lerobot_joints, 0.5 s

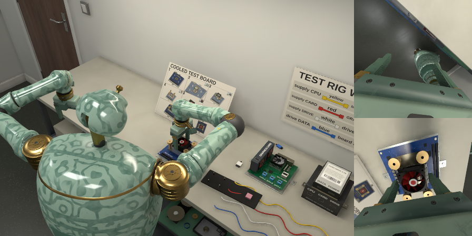R joints 107 33 -110 98 121 -88 23, 501 -153 932, 0 0 -100, -91 41 0, 78. L joints 104 73 -80 121 146 -129 95, 396 340 1064, 0 0 -100, 0 -100 0, 110. Torso joints 308. Base. Camera -532 -437 1981, 73 22 -64, 27 -96 -2
{"right_j1.pos": 106.7, "right_j2.pos": 32.7, "right_j3.pos": -110.0, "right_j4.pos": 97.7, "right_j5.pos": 120.6, "right_j6.pos": -87.6, "right_j7.pos": 22.8, "right_grip.pos": 71, "left_j1.pos": 104.0, "left_j2.pos": 72.9, "left_j3.pos": -79.6, "left_j4.pos": 120.5, "left_j5.pos": 146.0, "left_j6.pos": -128.9, "left_j7.pos": 95.0, "left_grip.pos": 100, "t1.pos": 308.5, "forward.pos": 0.0, "left.pos": 0.0, "turn_left.pos": 0.0}

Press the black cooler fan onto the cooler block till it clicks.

{"right_j1.pos": 110.6, "right_j2.pos": 33.1, "right_j3.pos": -109.3, "right_j4.pos": 98.7, "right_j5.pos": 125.6, "right_j6.pos": -91.0, "right_j7.pos": 23.9, "right_grip.pos": 71, "left_j1.pos": 103.9, "left_j2.pos": 72.9, "left_j3.pos": -79.7, "left_j4.pos": 120.5, "left_j5.pos": 146.0, "left_j6.pos": -128.9, "left_j7.pos": 95.0, "left_grip.pos": 100, "t1.pos": 308.4, "forward.pos": 0.0, "left.pos": 0.0, "turn_left.pos": 0.0}
